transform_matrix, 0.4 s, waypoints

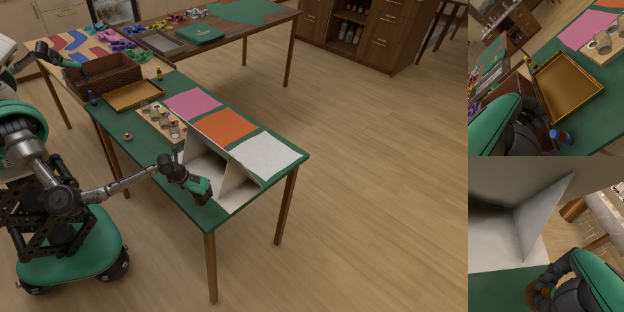R 460 -667 894, 0 -1 -100, 77 -64 0, 5, tips 16 33 124, 24 51 125, 7 56 125, -10 41 58, -21 41 53. L 404 271 992, 0 1 -100, -100 0 0, 41, tips 15 -19 124, 21 -75 125, 4 -75 125, -12 -76 122, -27 -78 110. Base. Camera 67 -1270 1792, 49 53 -69, 75 -67 2
right matrix: 0.637 0.771 -0.001 0.460 0.771 -0.637 -0.007 -0.667 -0.006 0.004 -1.000 0.894; gripper: 0.005; thumb: 0.016 0.033 0.124; index: 0.024 0.051 0.125; middle: 0.007 0.056 0.125; ring: -0.010 0.041 0.058; little: -0.021 0.041 0.053
left matrix: 0.000 -1.000 0.001 0.404 -1.000 0.000 0.011 0.271 -0.011 -0.001 -1.000 0.992; gripper: 0.041; thumb: 0.015 -0.019 0.124; index: 0.021 -0.075 0.125; middle: 0.004 -0.075 0.125; ring: -0.012 -0.076 0.122; little: -0.027 -0.078 0.110
base: 0.000 0.000 0.000

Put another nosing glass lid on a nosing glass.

right matrix: 0.603 0.797 -0.005 0.456 0.797 -0.603 -0.007 -0.636 -0.009 0.000 -1.000 0.969; gripper: 0.000; thumb: 0.016 0.040 0.123; index: 0.023 0.048 0.125; middle: 0.006 0.051 0.123; ring: -0.010 0.043 0.057
left matrix: 0.000 -1.000 0.001 0.403 -1.000 0.000 0.011 0.271 -0.011 -0.001 -1.000 0.992; gripper: 0.042; thumb: 0.015 -0.018 0.124; index: 0.021 -0.074 0.125
